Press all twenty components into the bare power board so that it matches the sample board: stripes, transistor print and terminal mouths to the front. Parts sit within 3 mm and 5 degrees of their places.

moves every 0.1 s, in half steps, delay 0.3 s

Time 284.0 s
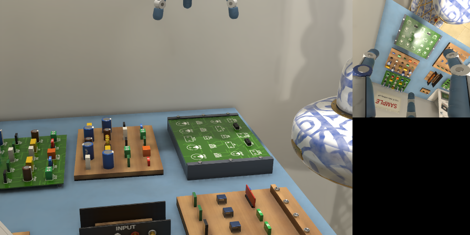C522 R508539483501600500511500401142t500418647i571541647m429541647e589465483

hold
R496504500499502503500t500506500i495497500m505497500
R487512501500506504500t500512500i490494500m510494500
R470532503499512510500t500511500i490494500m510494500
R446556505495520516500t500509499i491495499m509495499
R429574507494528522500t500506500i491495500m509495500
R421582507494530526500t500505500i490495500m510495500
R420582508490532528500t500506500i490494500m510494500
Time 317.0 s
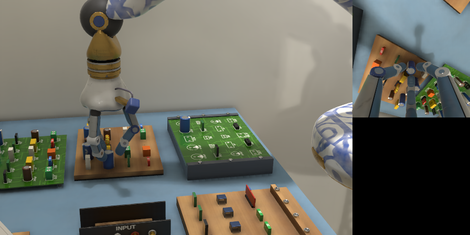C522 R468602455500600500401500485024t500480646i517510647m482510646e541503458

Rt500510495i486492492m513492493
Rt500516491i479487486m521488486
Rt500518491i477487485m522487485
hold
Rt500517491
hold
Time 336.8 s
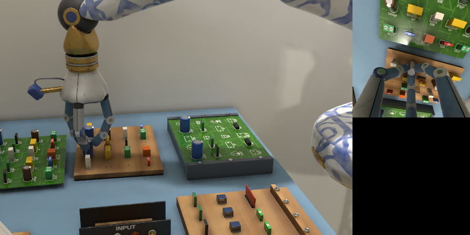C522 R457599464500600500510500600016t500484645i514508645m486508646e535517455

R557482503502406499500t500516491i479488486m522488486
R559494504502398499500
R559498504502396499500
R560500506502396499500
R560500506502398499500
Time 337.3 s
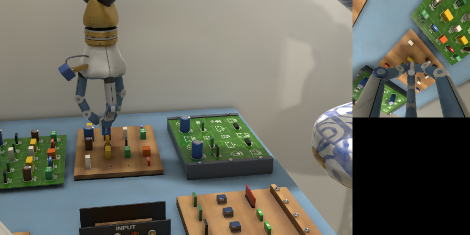C522 R467589465500600500450500586016t500484645i514508645m486508646e543502454

R559498504501398497500
R559498504501398497500
R559498504501396497500
R560498506502396499500
R558500507502398499500
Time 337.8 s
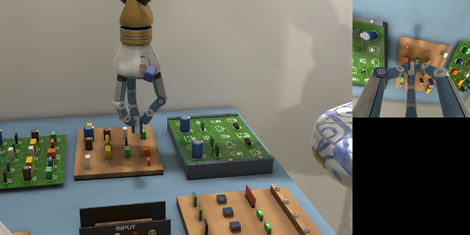C522 R482589466500600500402499519016t500484645i514508645m486508646e554488460

R558500507501398497500
R558502507501398497500
R557506505500400500500
R552520503500412500500
R540530503501430497500
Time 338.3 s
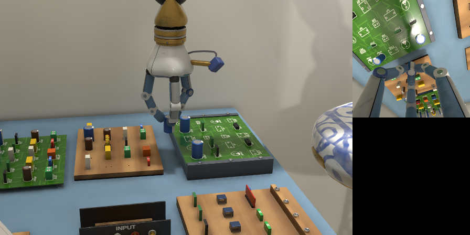C522 R499589467500600500434500425016t500484645i514508645m486508646e564478468

R524528503501458497500
R510518501502482499500
R503508501500494500500t500513493i481490489m519489488
Rt500510495i485492492m515491491
R500500500
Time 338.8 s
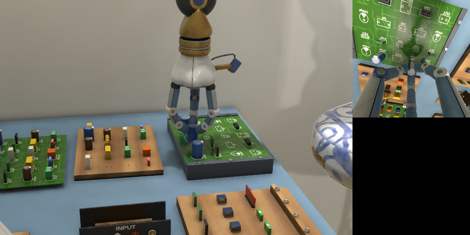C522 R509595468500600500490500400016t500484645i514508645m486508646e568475473

hold
Rt500511495m515492491
hold
hold
hold
hold
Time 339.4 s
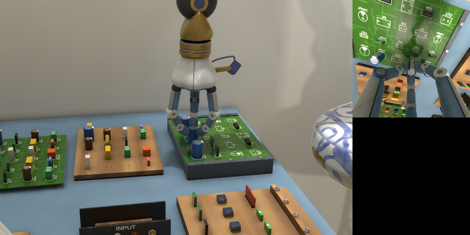C522 R509595468500600500492500400016t500484645i514508645m486507646e568475473

R502500499
R502502499500498500500
hold
R500504500
R500506500
R500508500
R500508500
R500510500t500512494i484491491m516491490
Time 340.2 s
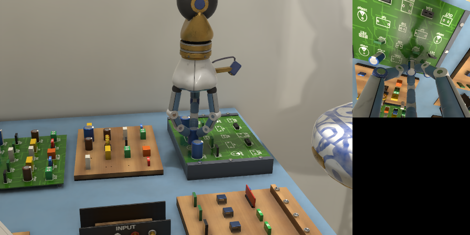C522 R510596468500600500492500400016t500484645i514508645m486507646e567476473

Rt500514493i482490489m519490489
Rt500516492i480489487m521489487
Ri479488486m522488486
Ri479488487
hold
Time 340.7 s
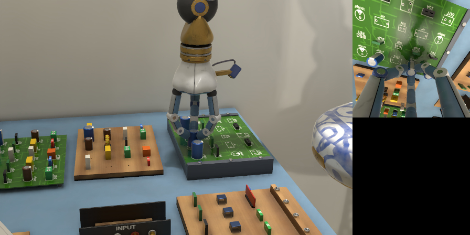C522 R510597468500600500492500400016t500484645i514508645m486507645e567476473

hold
R500508500e492506490
R500512500
R499514498
R500514500501500497500
R500512500
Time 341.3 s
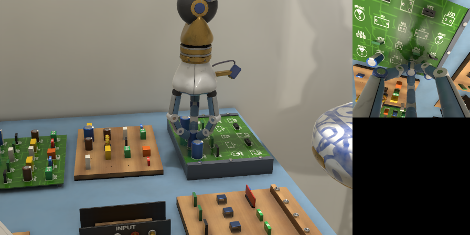C522 R510597468500600500492500400016t500484645i514508645m486507645e566476472

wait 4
R500506500t500508496i489494494m512494494
R500504500t500499500i499500500m501500500
R500502500i501500500m499500500
R500498500t500499500i501501500m499501500
R501484502t500499500m499501500
R500468500t500501500i498499500m501499500
R497466499500502500500m502499499
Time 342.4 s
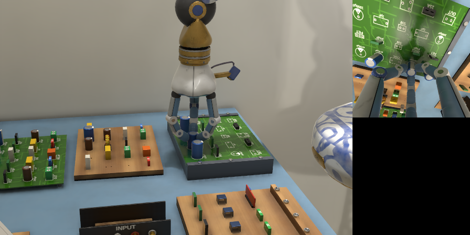C522 R509598468501600500492500400019t500483645i515509646m485508646e565477471

R486476499500508500500t500501500i499499500m501500500
R456488495500524500500t500499501i501501501m499501501
R424496491500540500500t500498501i502501501
R403500490498552501500m498501501
R394502490499560503500m499501500
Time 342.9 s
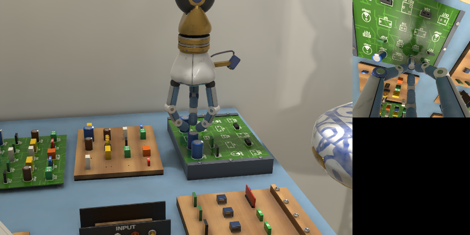C522 R508592468501600500490500401018t500483645i514508646m485508645e568475472

R391502489499562503500t500499500
R392508486499560503500
R403520490499552503500
R423530492499542503500
R454528496499526503500
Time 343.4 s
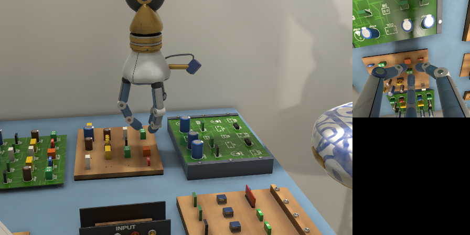C522 R484592465501600500446501416022t500481646i516509646m483510647e553487467

R481518499
R494508501499504503500
hold
hold
hold
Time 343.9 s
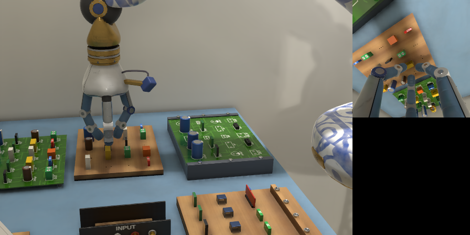C522 R467598463501600500423501437022t500481646i516509646m483510646e541501465

hold
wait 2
R502506499t500501500
R502514499
R499522498
R499526498
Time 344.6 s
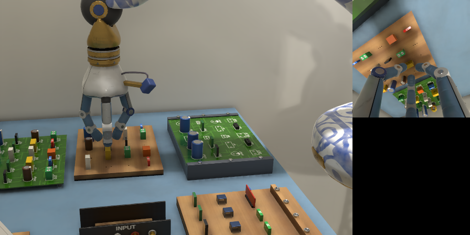C522 R467598464500600500422500437022t500481646i516509646m483510646e541501465

R500524500
R501520502t500502500i498499500m502499500
R500512500t500504500i496498500m504498500
R500506500t500504500m504498500
R500502500t500504500i496497500m504497500
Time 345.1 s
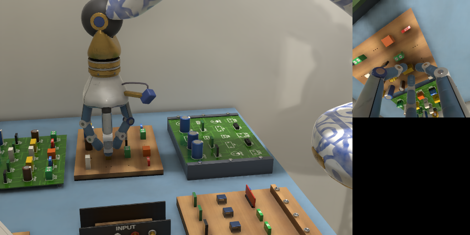C522 R467604463500600500422500437022t500482646i516509646m483510646e540504464

Rt500504500i496498500m504497500
Rt500506497i491495495m509494495
Rt500514492i483490488m518489488
Rt500518489i479488484m523486483
Rt500512494i487493492m515490490
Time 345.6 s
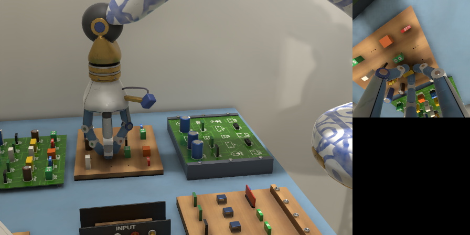C522 R467605463500600500422500437011t500486647i511506647m488507647e539504464

Rt500512493i488493492m516490489
hold
Rm516489489
hold
R500496500
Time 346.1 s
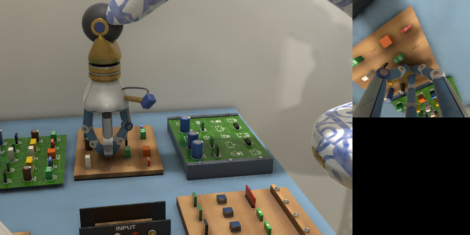C522 R467605463500600500422500437006t500488645i508504644m490507646e539504464

R502476499
R505452502500506500500
R520430503500528500500
R538426507499552498500
R553446510499576498500t500513493i487493492m516488488
R563472511499594498500t500515491i484492489m519486485
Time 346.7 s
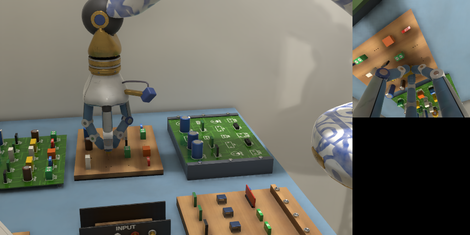C522 R467600463500600500421500439006t500488645i508504644m490507646e541502465

R568490511499602498500t500517489i482490487m521485483
R570496512498602496500t500518489i481490486m522484482e546464475
R569500514498600496500i481490487e543468474
R569500512498600496500i482490487
R569500512498602496500
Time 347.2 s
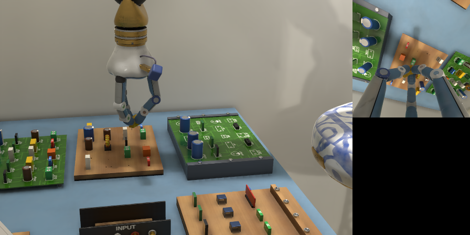C522 R481589466499600499400499505006t500488645i508504644m490507645e553488461

R569500512498602496500
R568500511498600496500
R569500512500600496500
R570500512499602494500
R569502512499602494500
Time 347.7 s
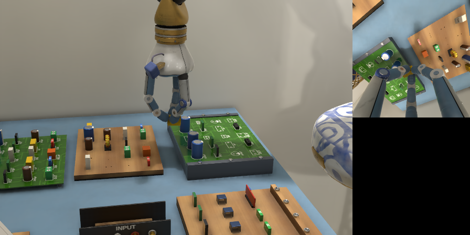C522 R499589469500600498444502583006t500488645i508504644m490507645e565479456

R569508512500602496500
R566516512500598496500i482490488m521483482
R558532509500586496500e513500482
R545542507500568496500e495510478
R527536503501542497500e487510484
